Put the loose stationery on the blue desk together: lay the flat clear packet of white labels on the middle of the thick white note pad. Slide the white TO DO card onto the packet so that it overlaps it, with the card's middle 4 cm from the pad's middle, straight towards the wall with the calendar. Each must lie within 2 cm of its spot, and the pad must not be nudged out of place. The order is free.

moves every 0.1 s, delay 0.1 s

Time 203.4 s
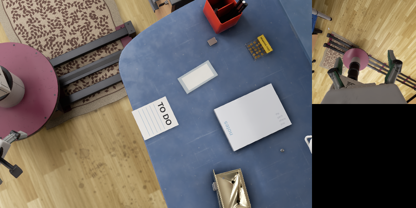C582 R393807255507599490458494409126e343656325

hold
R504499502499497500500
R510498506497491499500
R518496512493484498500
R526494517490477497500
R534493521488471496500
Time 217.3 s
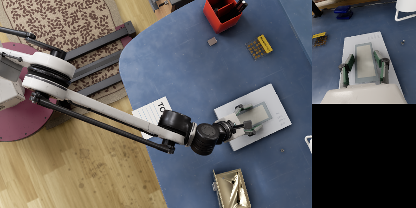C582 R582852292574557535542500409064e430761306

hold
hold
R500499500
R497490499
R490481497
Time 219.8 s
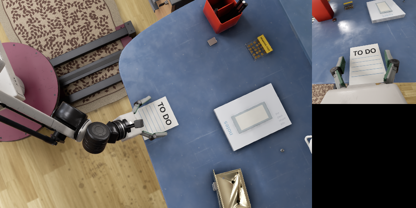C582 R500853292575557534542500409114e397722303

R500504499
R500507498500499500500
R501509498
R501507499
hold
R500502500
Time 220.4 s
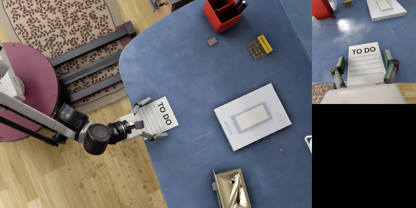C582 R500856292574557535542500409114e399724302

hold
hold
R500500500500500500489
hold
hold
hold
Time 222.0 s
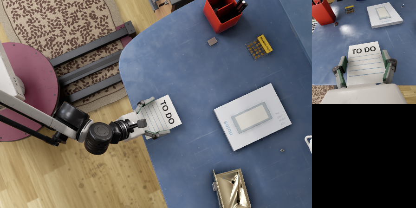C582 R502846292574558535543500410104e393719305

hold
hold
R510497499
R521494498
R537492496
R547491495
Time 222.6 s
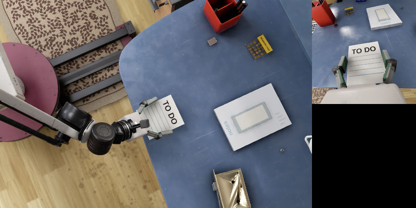C582 R505845291574557535542500409104e394719306

R556493494
R559494493
R561497493
R561500493
R561502493
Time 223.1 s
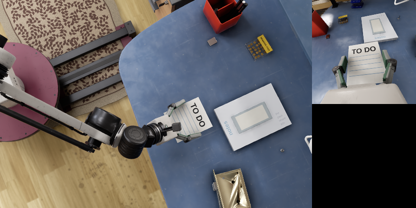C582 R530842289574558535543500410104e403726306

R561503494
R561505495
R561506498
R560509503
R559512507
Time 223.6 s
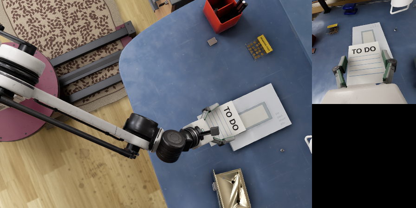C582 R558844286574558535543500410104e417741304

R556515513
R551517518
R541514518
R533509515
R525504511
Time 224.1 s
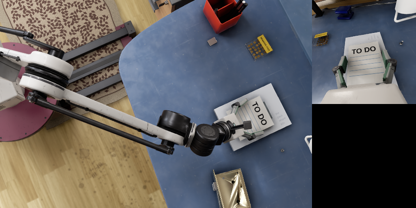C582 R583850292574558535543500410104e430760307

R520502509500501500500
R516502508
R514502507
R509502504
hold
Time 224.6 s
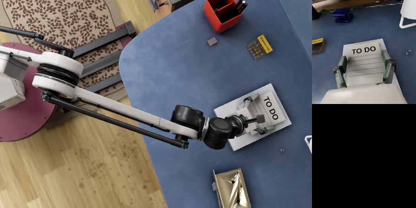C582 R592851296574558534542500409104e434769309

hold
hold
R500500501500500500510
hold
hold
hold
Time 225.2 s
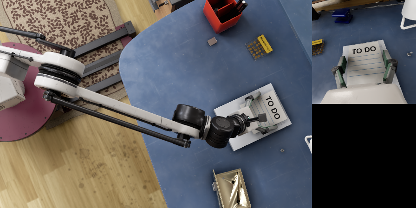C582 R593852297574558534542500409113e434770309

R500499499
R497492498
R493483496
R483473492
R473469487
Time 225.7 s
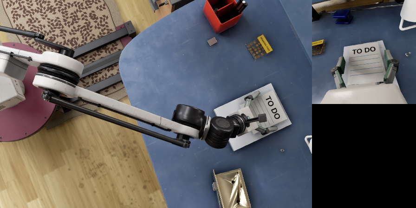C582 R592849297574558534542500409114e433767309

R462469482
R457472480
R456475480
R459478482
R468483485
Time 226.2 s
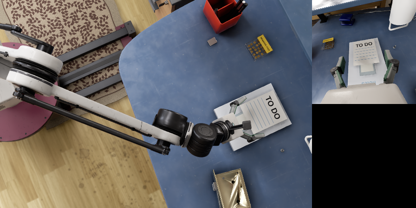C582 R576836289574558534542500409114e422748307

R477488490
R488494494
hold
hold
hold
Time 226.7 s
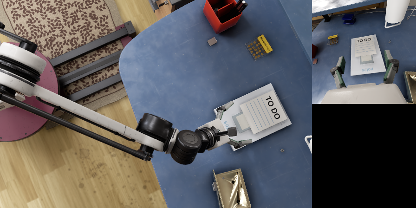C582 R566830285574558534542500409114e416739306

hold
hold
hold
hold
hold
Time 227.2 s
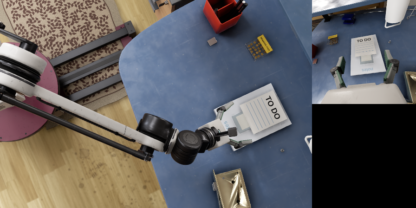C582 R566830284574558534542500409114e416739305

hold
hold
hold
hold
hold
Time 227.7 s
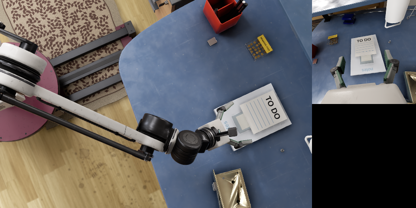C582 R566830284574558534542500409114e416740305

done
